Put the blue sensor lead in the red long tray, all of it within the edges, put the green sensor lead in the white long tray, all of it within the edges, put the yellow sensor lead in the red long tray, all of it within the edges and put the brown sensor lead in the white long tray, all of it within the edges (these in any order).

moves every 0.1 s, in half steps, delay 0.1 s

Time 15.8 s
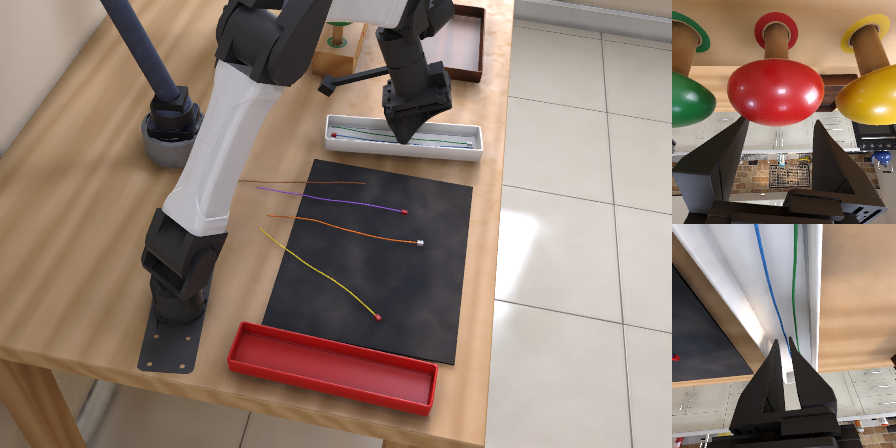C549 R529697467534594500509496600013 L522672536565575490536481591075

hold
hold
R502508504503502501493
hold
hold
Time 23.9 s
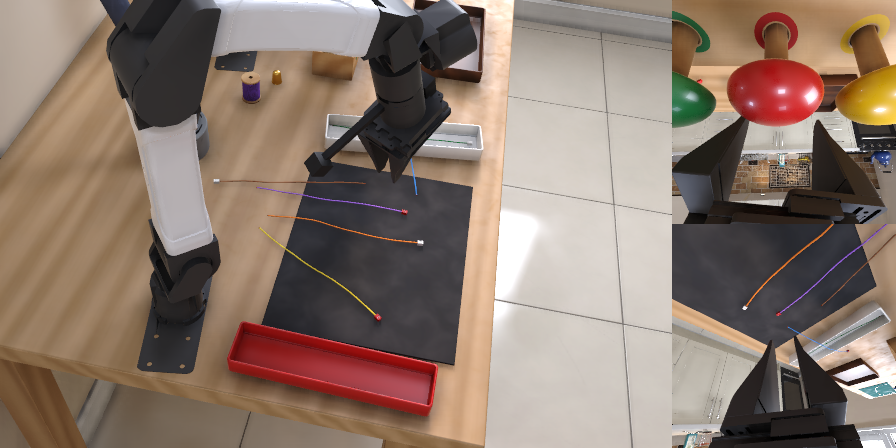C549 R520674428519593530425494566024 L522672536565575490536481591075

R517504641503420501500
R515508637504420503500
R518518633504420500500
R522528627505422497500
R521540612505432497500
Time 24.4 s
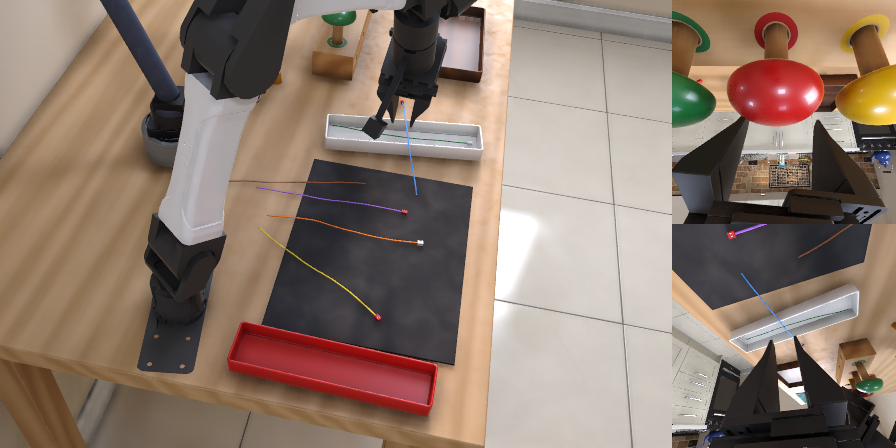C549 R525674453507592538405495530024 L522672536565575490536481591075

R518546591505446497500
R512544561504462500500
R506536535
R502524517503488501500
hold
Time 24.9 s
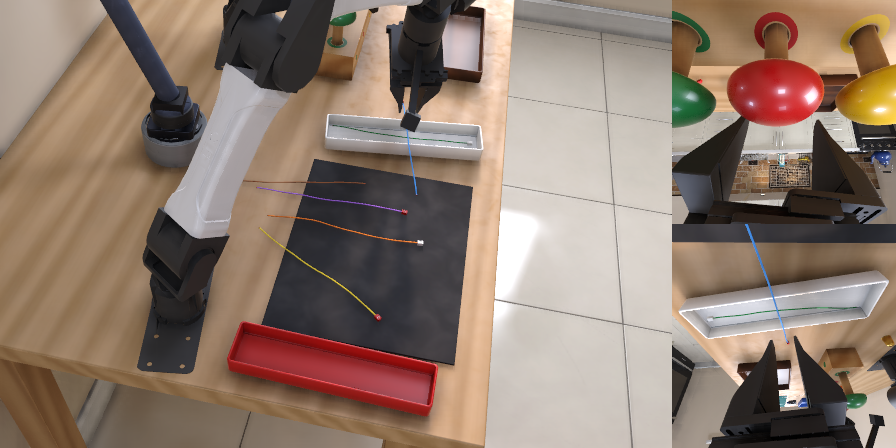C549 R529682470496591540400496499024 L522672536565575490536481591075

hold
hold
R512508507505496497500
R520516508506496495500
R521532507
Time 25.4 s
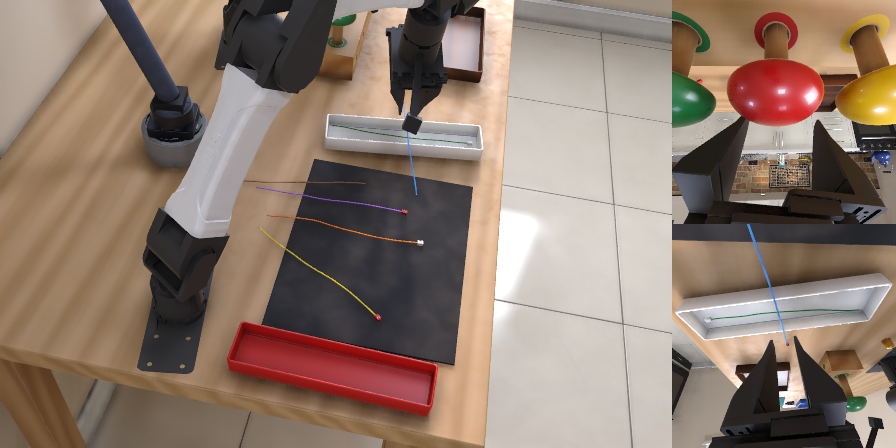C549 R530683470495591541400496498024 L522672536565575490536481591075

R521548506
R515552504
R508548503504498500500
R504536505504498500500
R503524505503498501500
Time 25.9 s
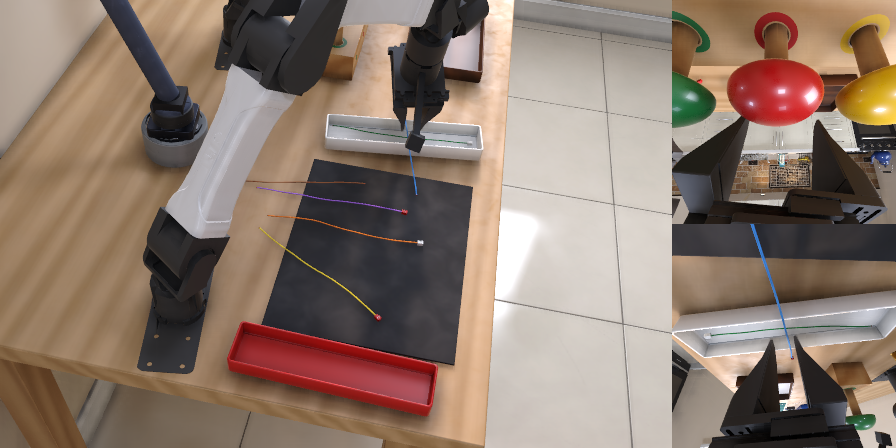C549 R531691469495591541400496497024 L522672536565575490536481591075

hold
hold
hold
hold
R502502504502498499482
hold
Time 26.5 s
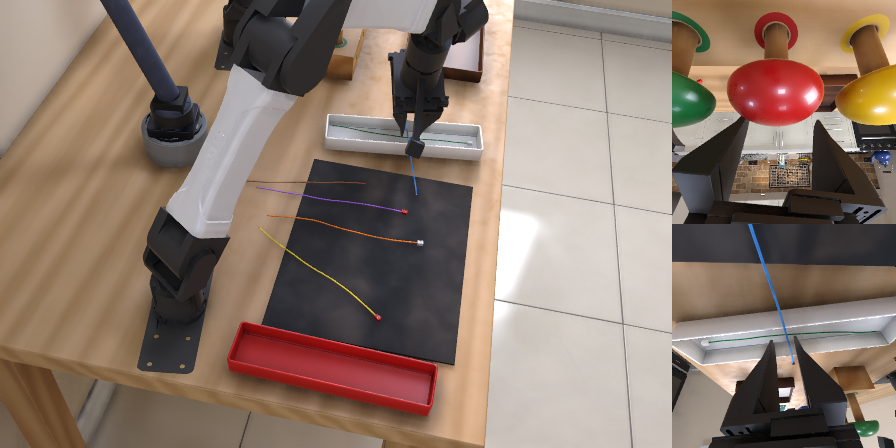C549 R531693469495591541400496497024 L522672536565575490536481591075

hold
hold
hold
hold
hold
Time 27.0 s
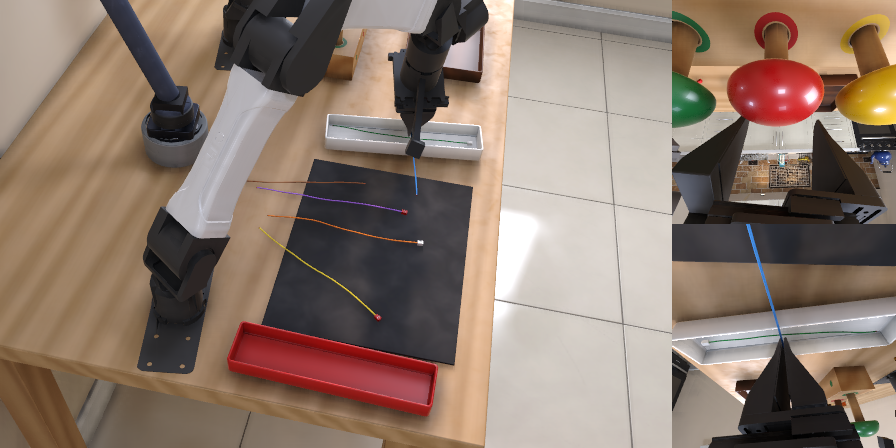C549 R531693470495591541400496497002 L522672536565575490536481591075

hold
hold
hold
hold
hold
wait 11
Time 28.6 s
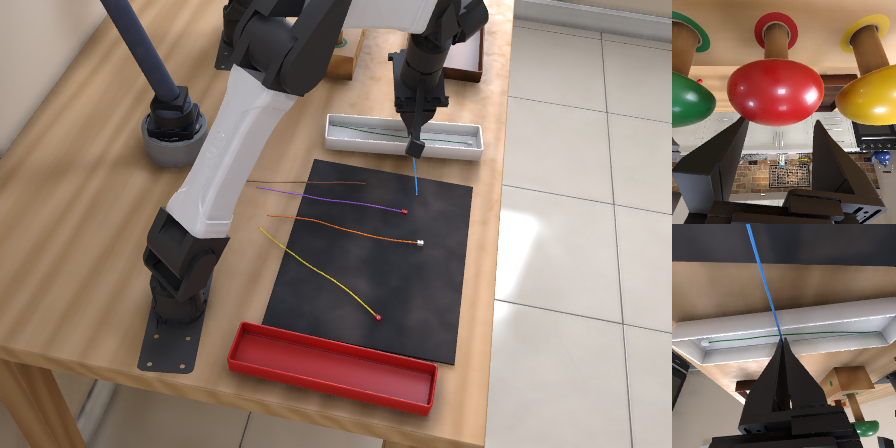C549 R531693469495591541400496497002 L522672536565575490536481591075

hold
hold
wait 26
R495494498499498503500
R489484492498498505500
R486470489496498506500
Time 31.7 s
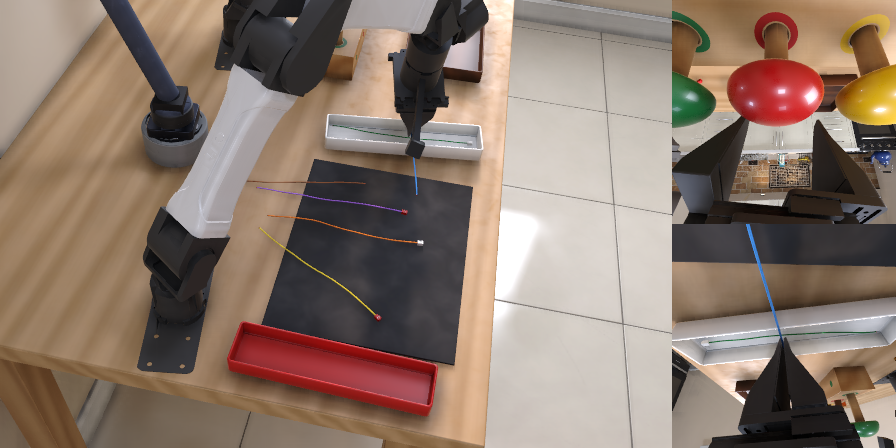C549 R531693469495591541400496497002 L522672536565575490536481591075

R484456485495498507500
R485442487
R488432488
R488432490
R492438493497500504500
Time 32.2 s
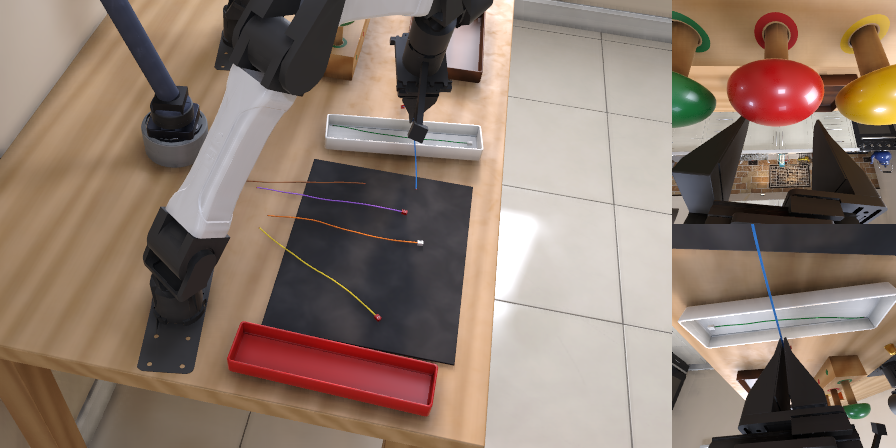C549 R531685469494591540400495497002 L522672536565575490536481591075

R493452495499500503500
R496468497499500503500
R494482496499500503500
hold
hold
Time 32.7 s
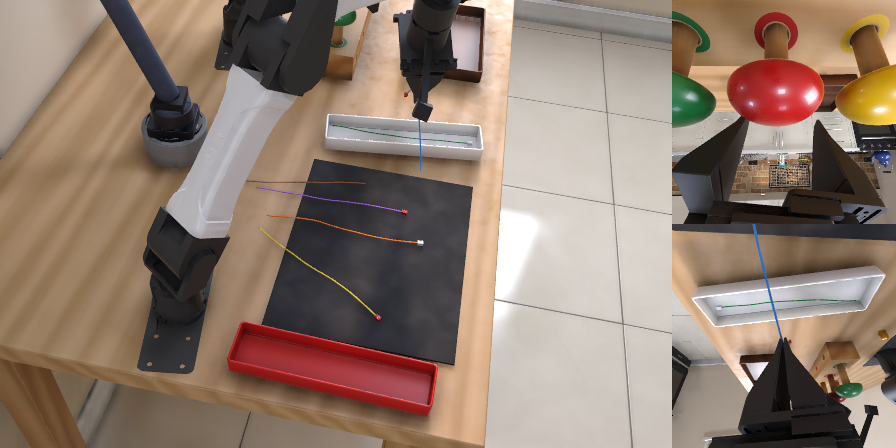C549 R532676469495591541400496497002 L522672536565575490536481591075

hold
R497500499
R497500499
hold
hold
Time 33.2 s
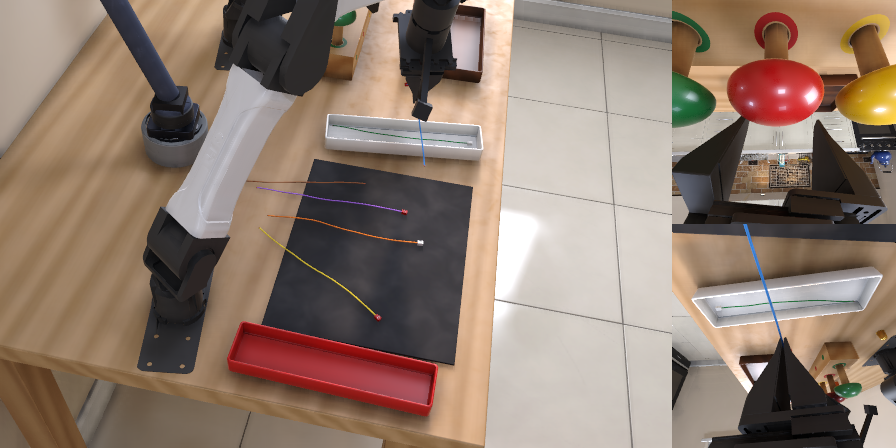C549 R531676469495591540400496497002 L522672536565575490536481591075

hold
hold
hold
hold
hold
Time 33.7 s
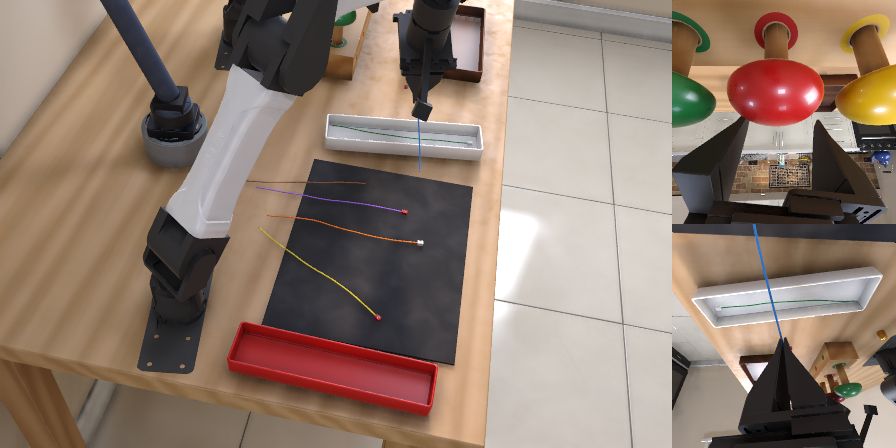C549 R531676469495591540400496497002 L522672536565575490536481591075

hold
R504494494500508500500
R510488484501516497500
R508480465501530497500
R502474445500540496500
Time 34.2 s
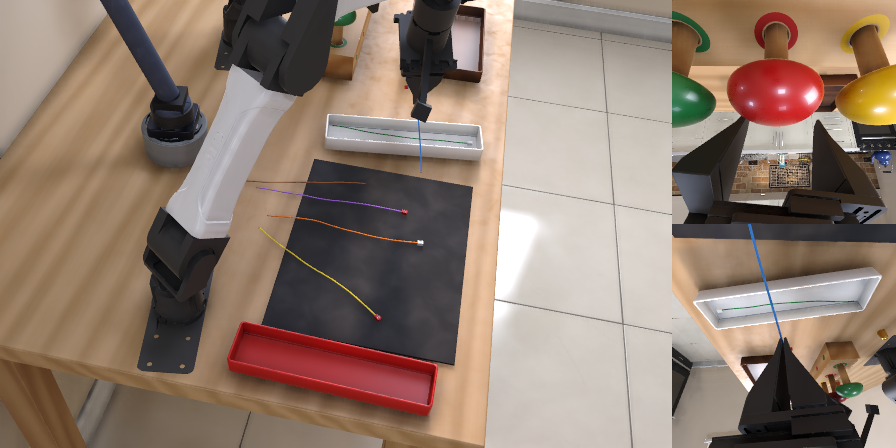C549 R531676468495591540400495498002 L522672536565575490536481591075

R495472420498552496500
R490474401497562499500
R485478383496570500500
R480482372496576502500
R474488364496578502500
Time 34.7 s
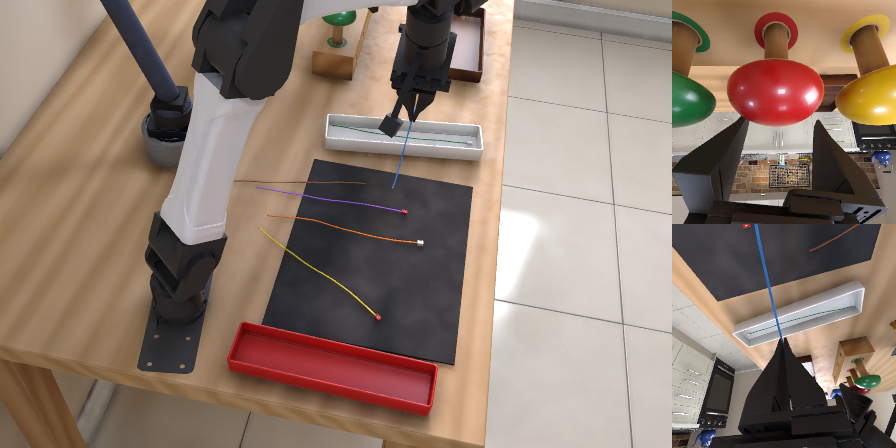C549 R528671450507592538405495530002 L522672536565575490536481591075

R470494359496580502500
R467500358495580503500
R466502356495578503500
R461502355494576505500
R453502354493574508500
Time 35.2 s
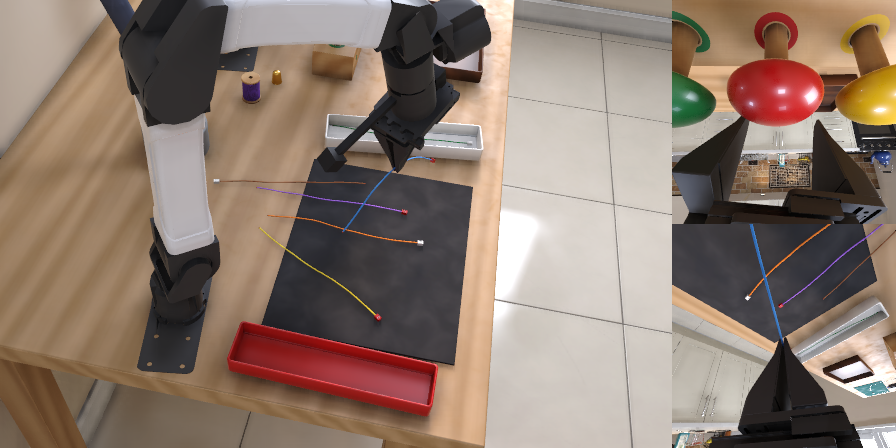C549 R521671423520594529429494570002 L522672536565575490536481591075

R452502355494574510500
R448506356494572510500
R452506359495572509500
R455506362495570507500
R466506361496570502500
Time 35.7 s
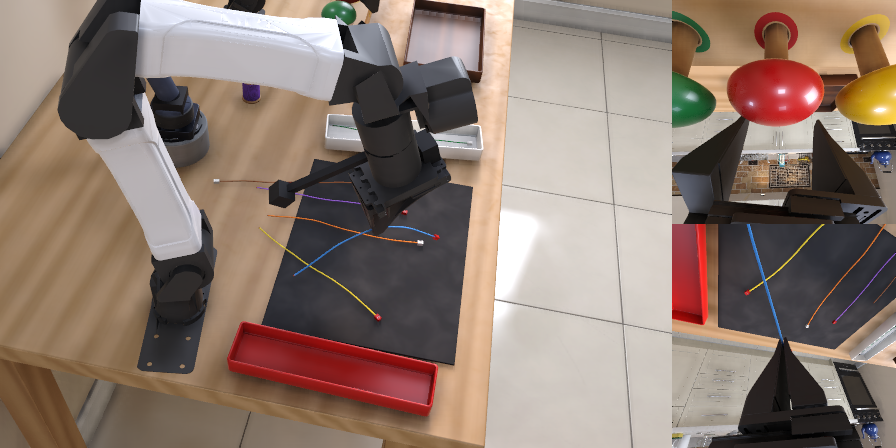C549 R514671398527595516464494593002 L522672536565575490536481591075

R473510362496568500500
R475520370497564499500
R480530385497556499500
R484534408497544499500
R490534429497534499500
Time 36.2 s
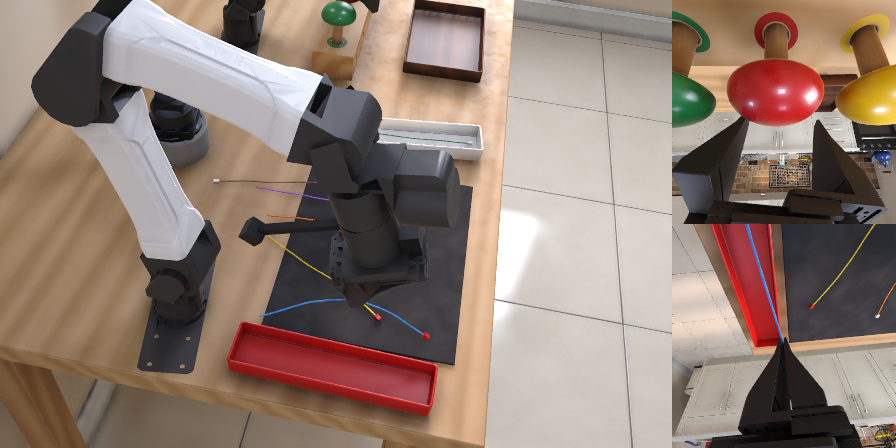C549 R507674370529596501511496599002 L522672536565575490536481591075

R493530453497522499500
R495524471497514499500
hold
R503508492
hold
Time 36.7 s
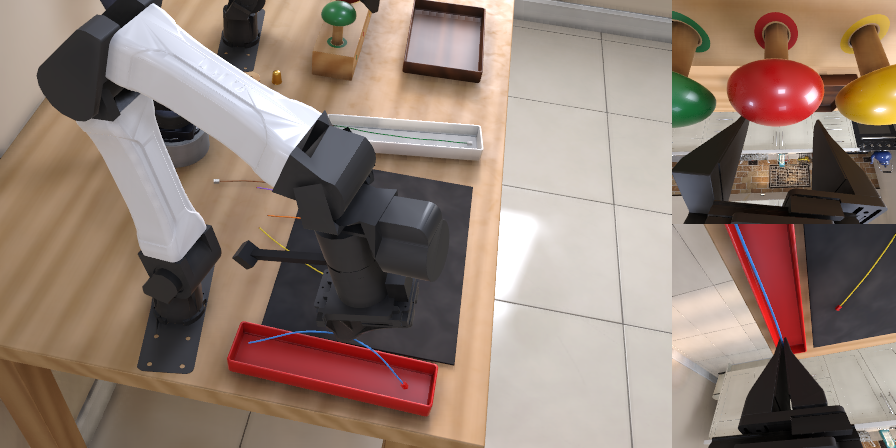C549 R505679363528596497524496597002 L522672536565575490536481591075

hold
hold
hold
hold
hold
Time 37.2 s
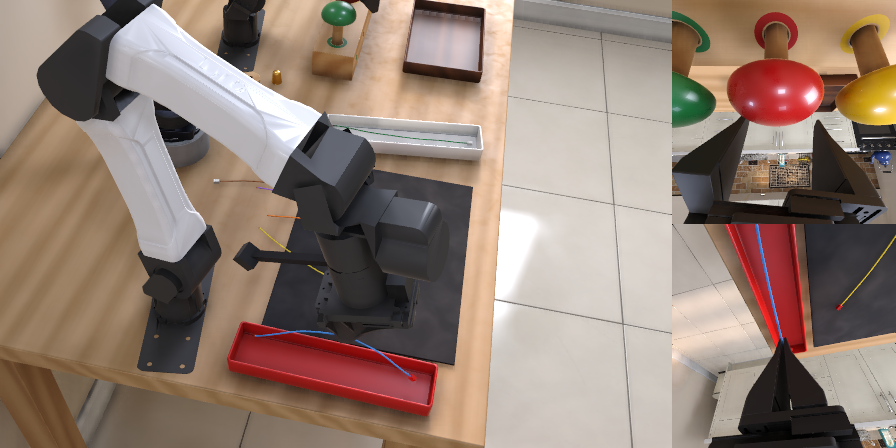C549 R505679363529596497524496597002 L522672536565575490536481591075

hold
hold
hold
hold
hold
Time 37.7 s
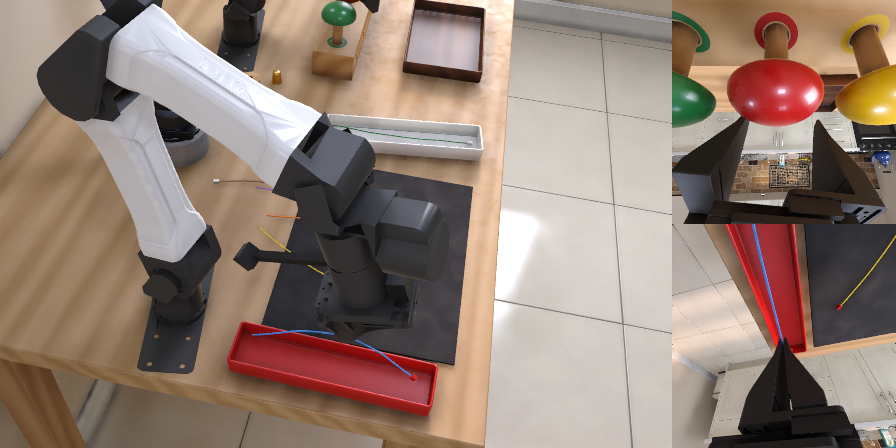C549 R505679363529596497524496597002 L522672536565575490536481591075

hold
hold
hold
hold
hold
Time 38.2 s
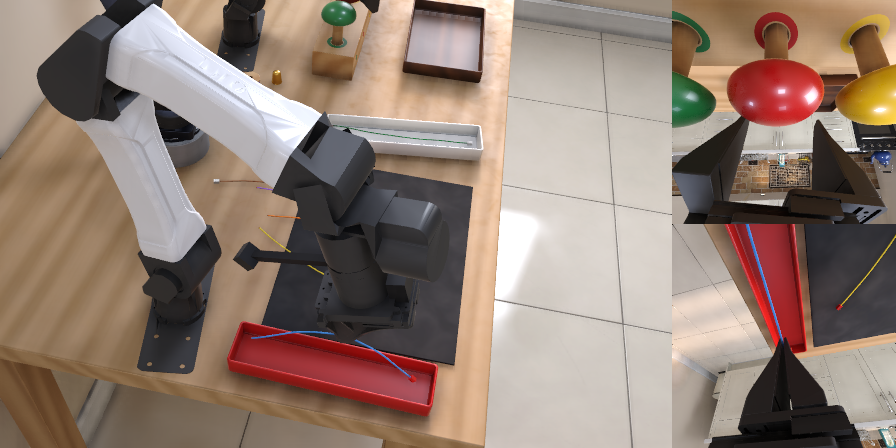C549 R505679363529596497524496597002 L522672536565575490536481591075

hold
hold
hold
hold
hold
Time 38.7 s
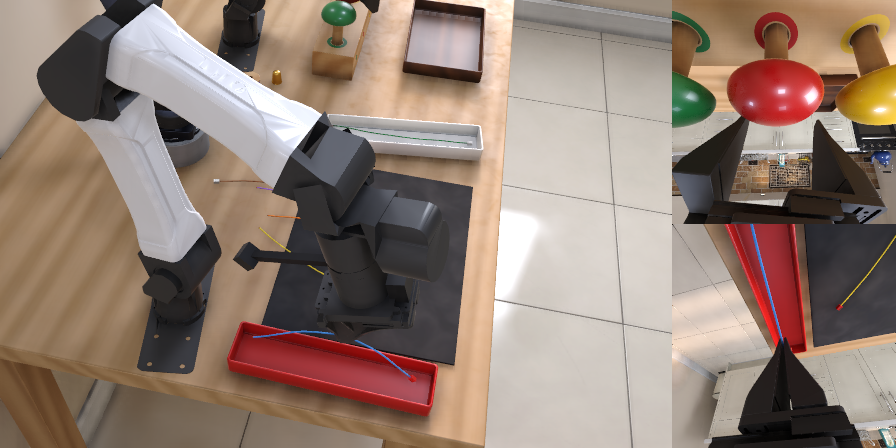C549 R505679363529596497524496597002 L522672536565575490536481591075

hold
R508506494498500496500
R515516490495500494500
R516536492
R517554494
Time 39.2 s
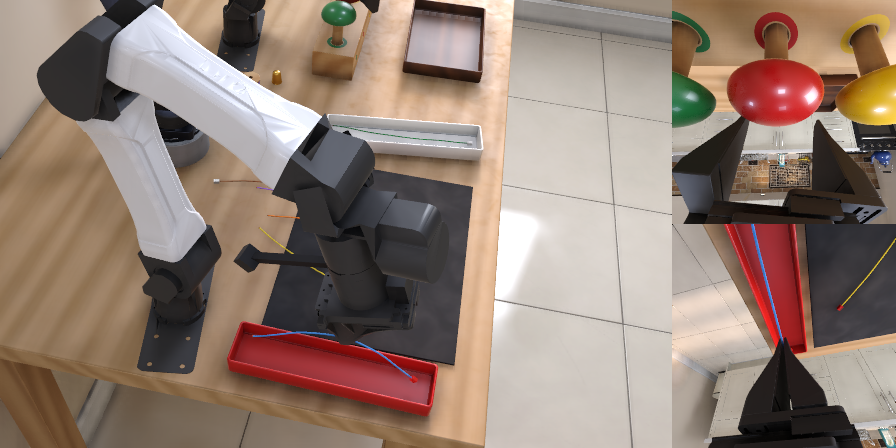C549 R505680363529596497523496597002 L522672536565575490536481591075

R514566493
R514570493
R514566491497502493500
R512558492497502495500
R510542493497502495500
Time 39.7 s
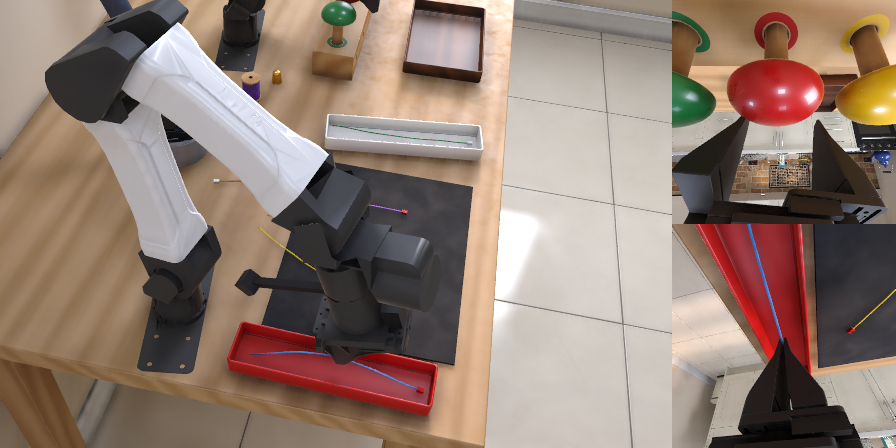C549 R505693364528596497523496597002 L522672536565575490536481591075

R507528497498502496508
hold
hold
hold
hold
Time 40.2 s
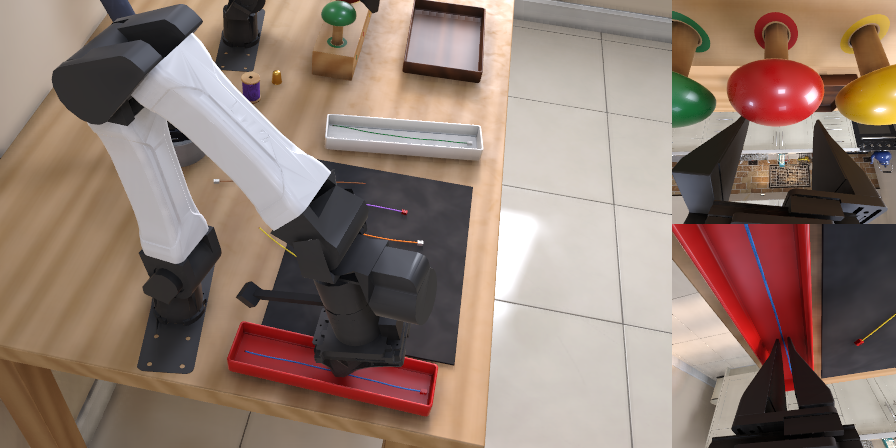C549 R505698363528596497523496597010 L522672536565575490536481591075

hold
hold
R494490501502502504500
R485478505503504507500
R481458511503508510500
R477446522503514510506
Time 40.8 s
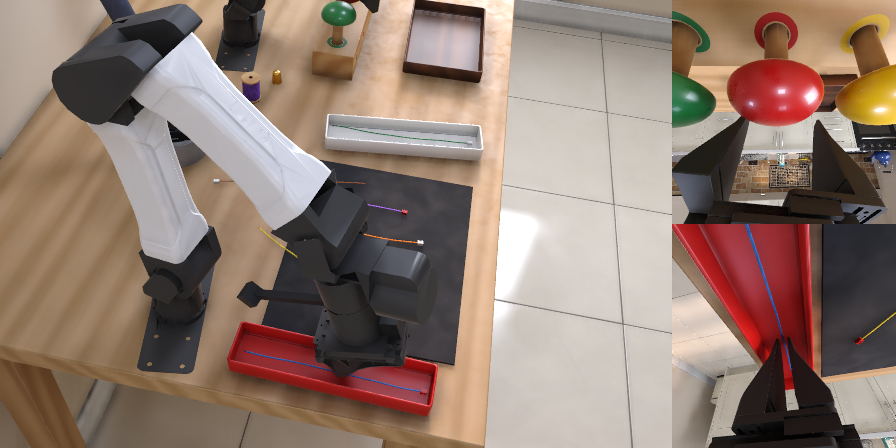C549 R505697363529596497524496597010 L522672536565575490536481591075

R473440544501522511500
R466444568500530513500
R460456597498540514500
R457472617497550512500
R458488629498558510500
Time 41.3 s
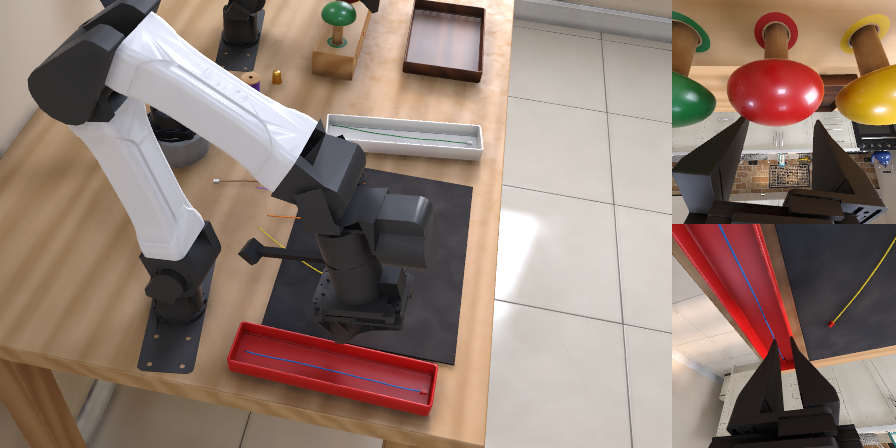C549 R504686372527596495529497596016 L522672536565575490536481591075

R464502628498564505500
R475516614499562503500
R485524594500558500500
R494528561500544500500
R499524534499530498500
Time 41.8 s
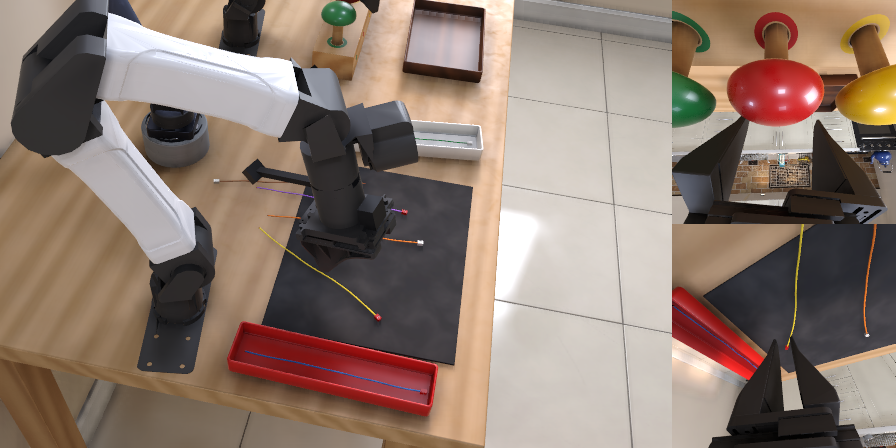C549 R499686396522597490549498587016 L522672536565575490536481591075

R505516515
hold
hold
hold
R512510501500502496500
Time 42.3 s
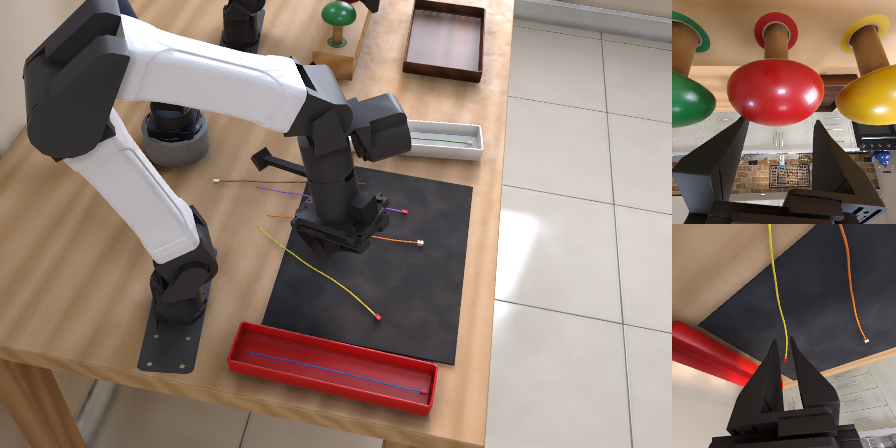C549 R498689401521597488559498581016 L522672536565575490536481591075

R515520504501500493500
R516534506
R515544508
R512546506
R508542503500500496500
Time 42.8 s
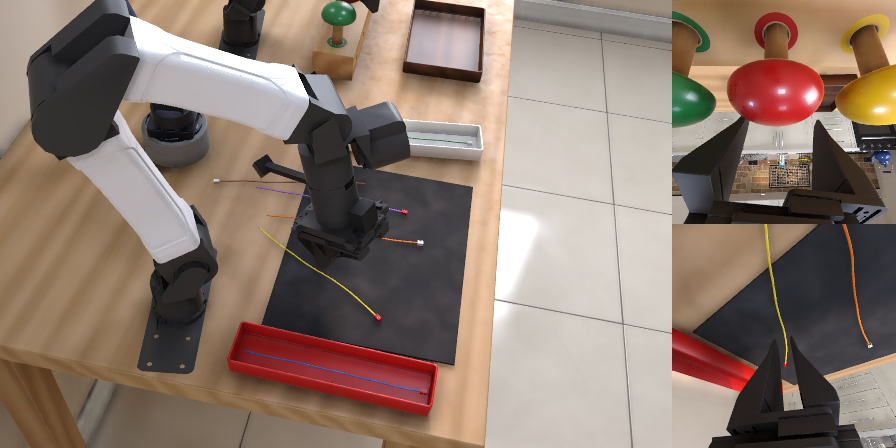C549 R498693401521597488559498581016 L522672536565575490536481591075

R507530501
R504520500499502498500
hold
R504508500
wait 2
R506506499
R507504501499502498490
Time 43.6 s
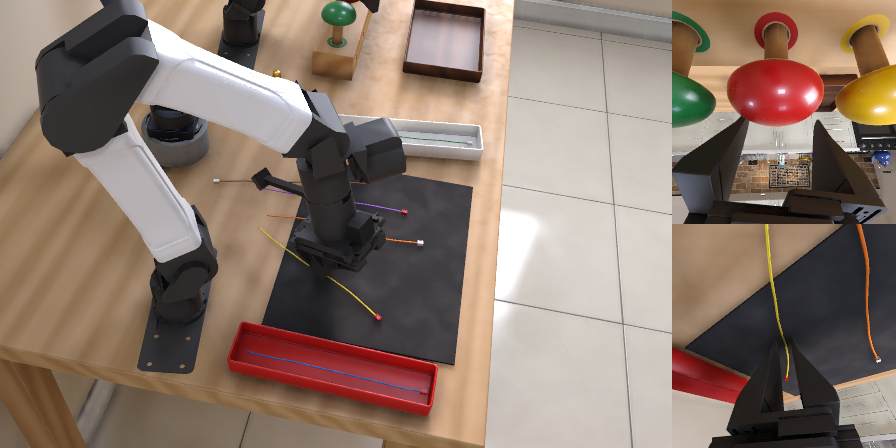C549 R498698401520597487559498581016 L522672536565575490536481591075

hold
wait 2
R504502498
R494494496499502503500
R483482493496502506500
R479462493497500508500
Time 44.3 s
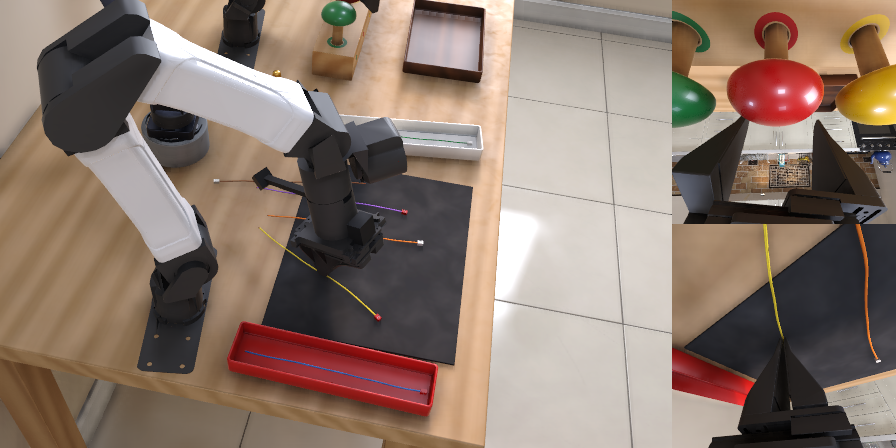C549 R498698401520597487559498581002 L522672536565575490536481591075

R479444493
R480428492
R480418492
R480416492
R481422494
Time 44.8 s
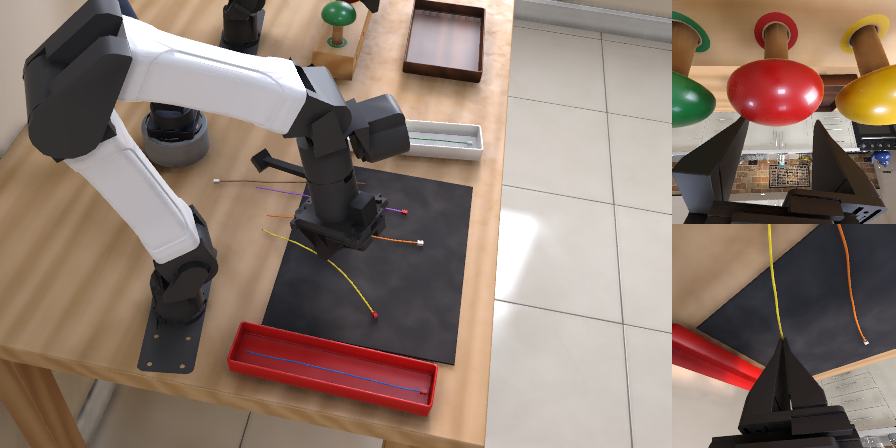C549 R498688401521597488559497581002 L522672536565575490536481591075

R484440494497500508500
R488458494498500505500
R491476495
hold
hold
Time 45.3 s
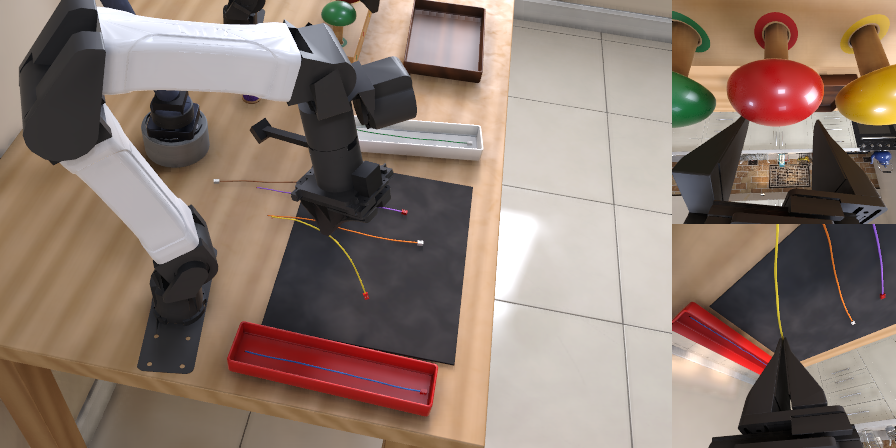C549 R498677401521597487559498581002 L522672536565575490536481591075

R494498496498498501500
R495498498
hold
hold
hold
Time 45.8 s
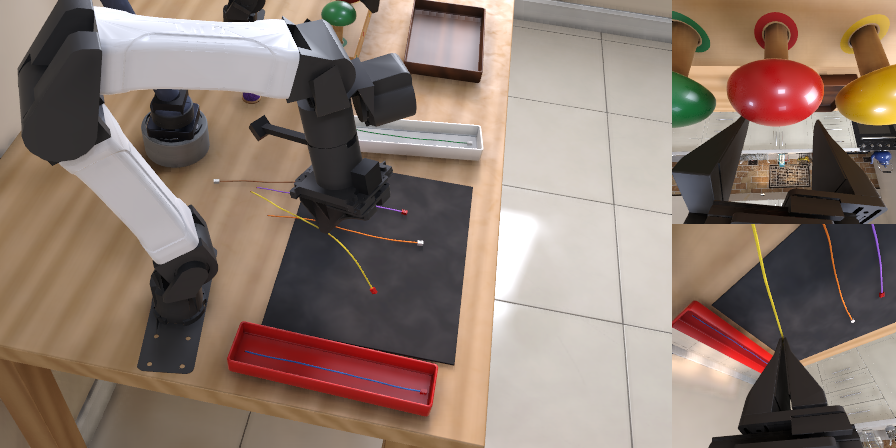C549 R498676401520597487559498581002 L522672536565575490536481591075

hold
hold
hold
hold
hold
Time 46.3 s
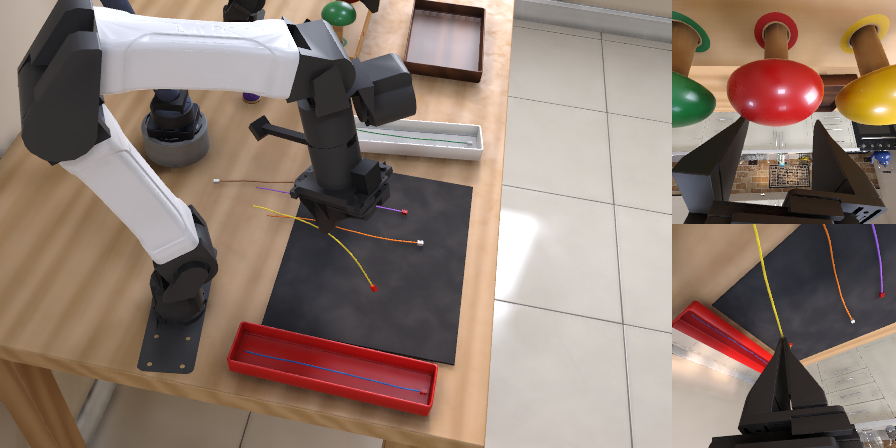C549 R498676401520597487559498581002 L522672536565575490536481591075

hold
hold
hold
hold
hold
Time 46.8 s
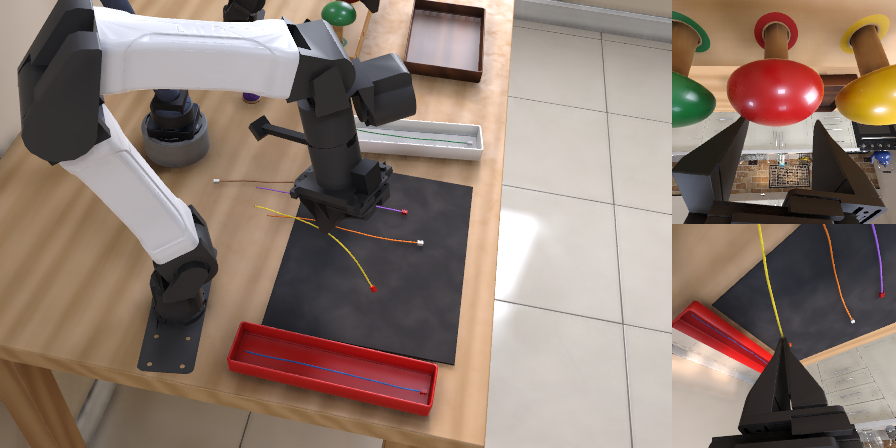C549 R498676401520597487559498581002 L522672536565575490536481591075

hold
hold
hold
hold
hold
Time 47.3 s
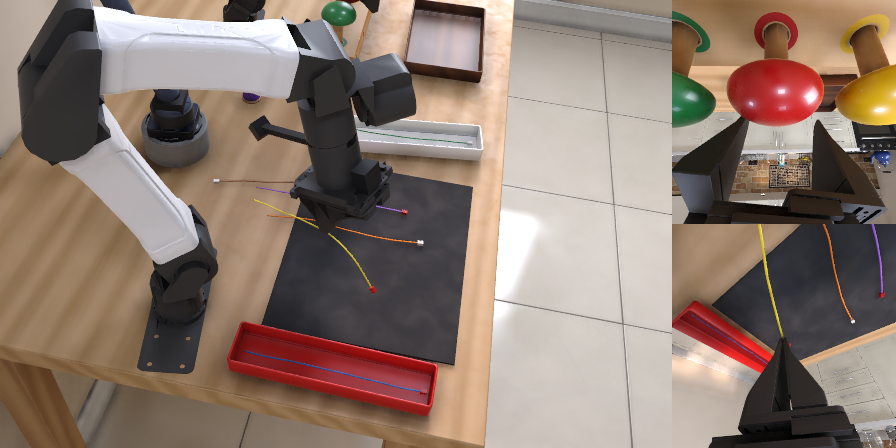C549 R498676401520597487559498581002 L522672536565575490536481591075

hold
R501496488500492500500
R506492479502484499500
R515486466503476496500
R524482453505468493500
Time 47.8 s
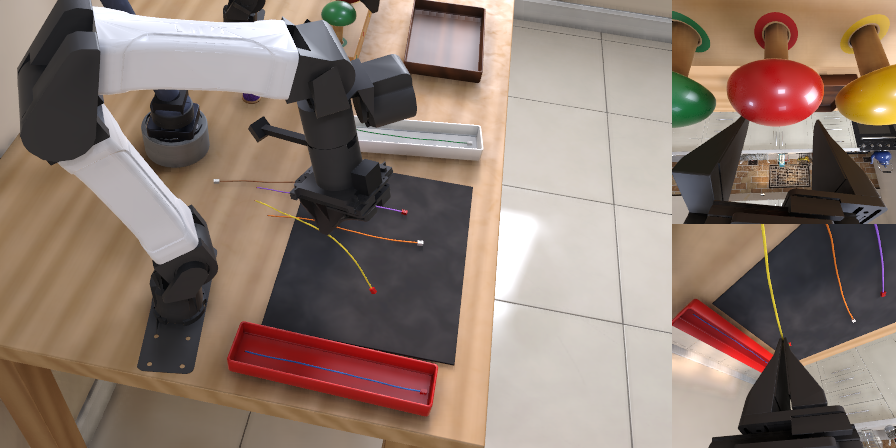C549 R498676400520597487558498581002 L522672536565575490536481591075

R531482432504460489500
R538484413504452489500
R538490395501444488500
R540496385498438487500
R534506388497436488500
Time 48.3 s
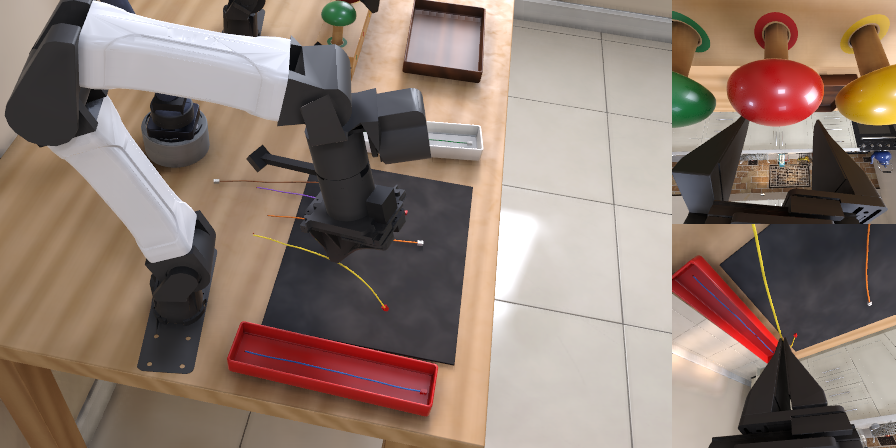C549 R502673386525597492548495588002 L522672536565575490536481591075

R532514396495438489500
R526520416496448491500
R520522435497458493500
R514520460498472496500
R507518479
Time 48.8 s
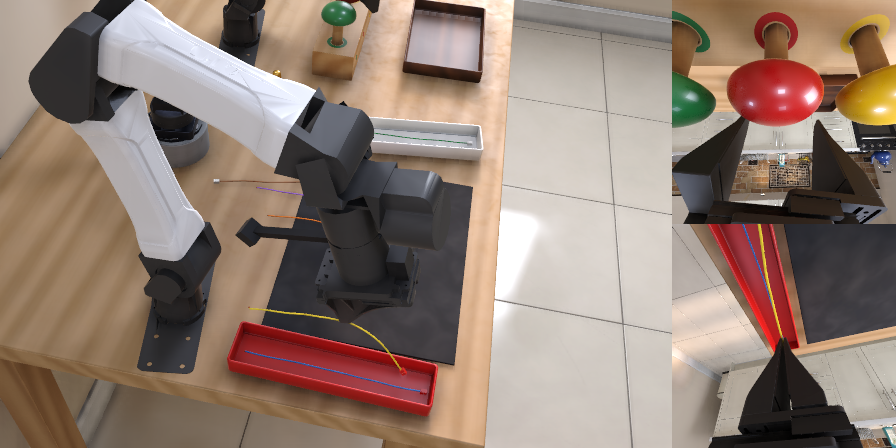C549 R505676367528596497524496597002 L522672536565575490536481591075

hold
R504508498502494499500
R504504500
hold
R504500500501498497500
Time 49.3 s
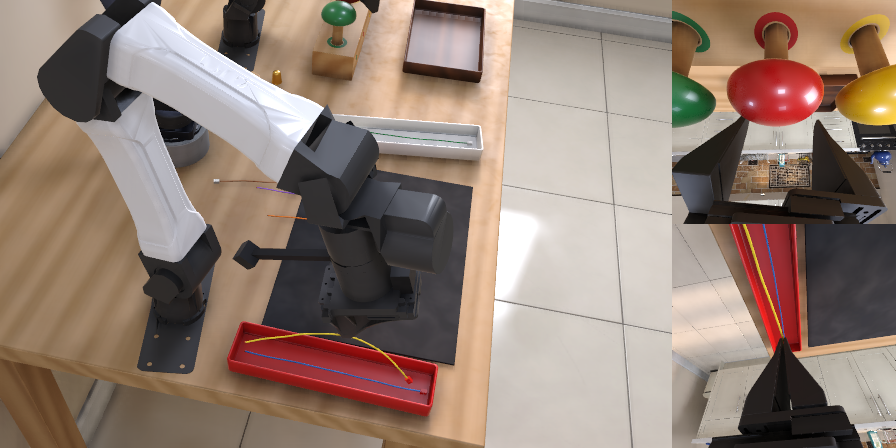C549 R506678364528596499518496598002 L522672536565575490536481591075

R504500500
hold
hold
hold
hold
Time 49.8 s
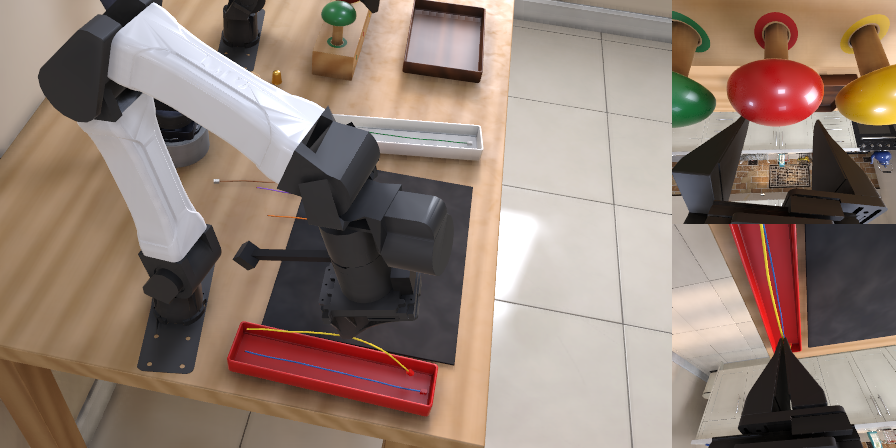C549 R506678364528596499518496598002 L522672536565575490536481591075

hold
hold
hold
hold
hold
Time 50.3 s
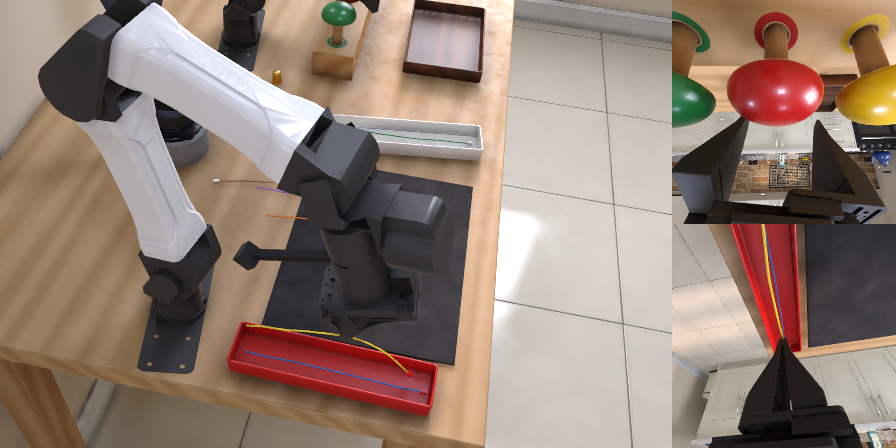C549 R506678364528596499518496598002 L522672536565575490536481591075

hold
hold
hold
hold
hold
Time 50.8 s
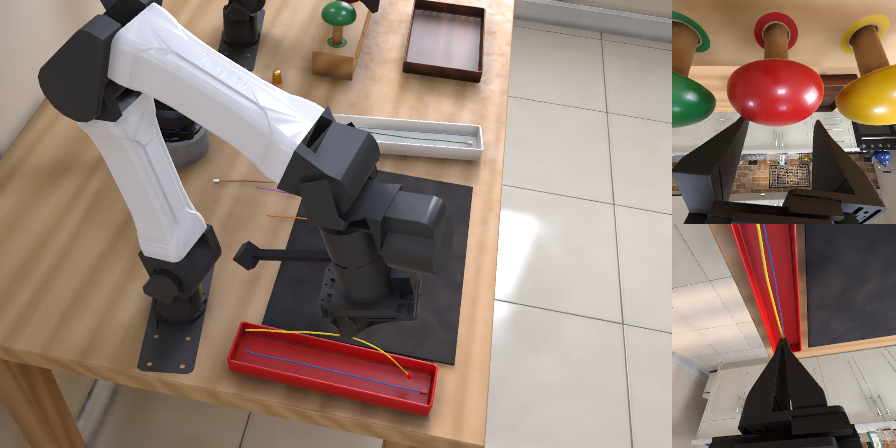C549 R506678364528596499518496598002 L522672536565575490536481591075

hold
hold
hold
hold
hold
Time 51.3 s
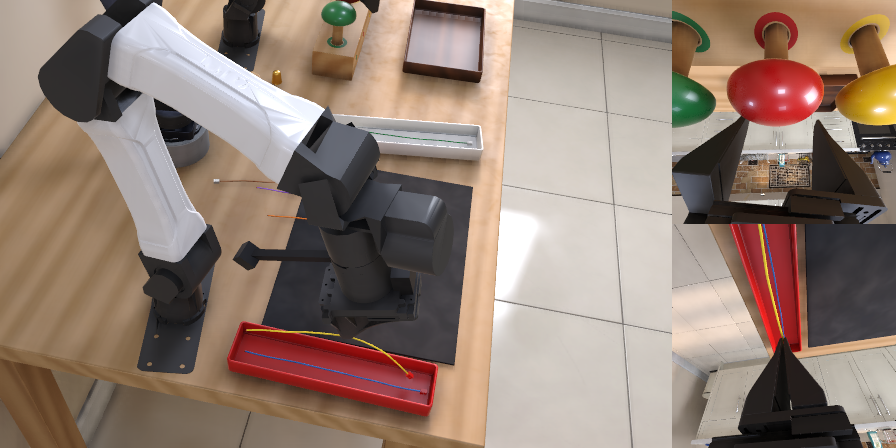C549 R506678364528596499518496598002 L522672536565575490536481591075

hold
hold
hold
R512506497499500494500
R520516495497500490500
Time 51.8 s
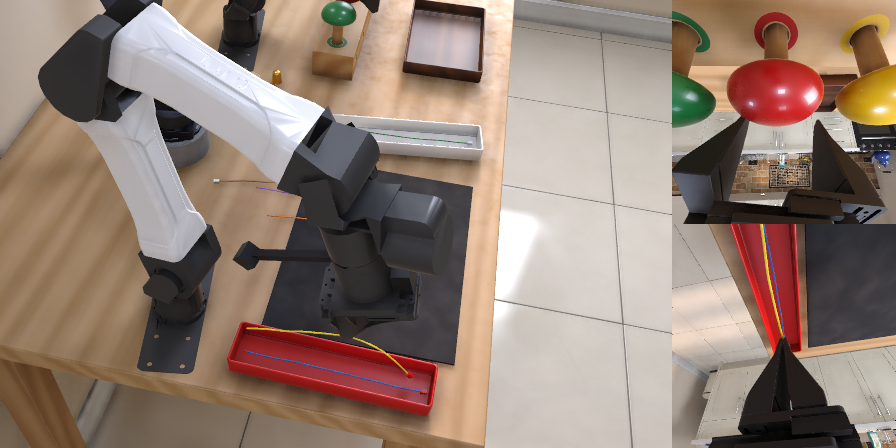C549 R506678364528596499518496598002 L522672536565575490536481591075

R520536495
R519554498
R519568498
R518574496
R518570496498502492500
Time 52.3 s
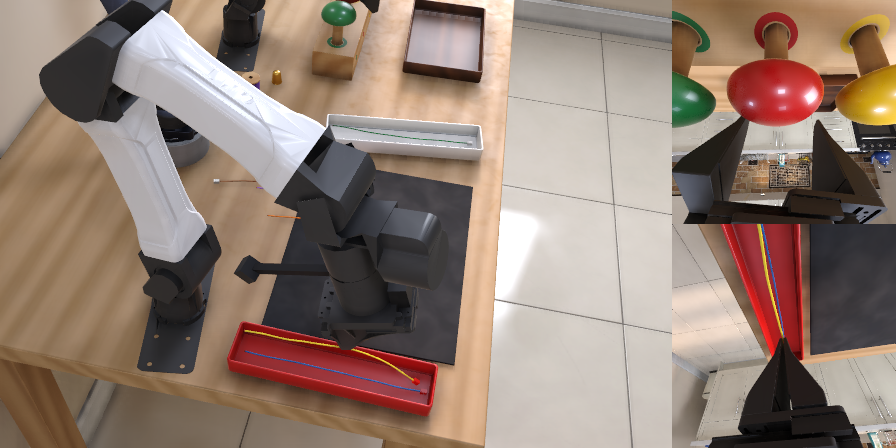C549 R506686364529596499517496598002 L522672536565575490536481591075

R516562497498502492500
R513544498499502494500
R509530500500500496508
R506516499
R506508499501500497500
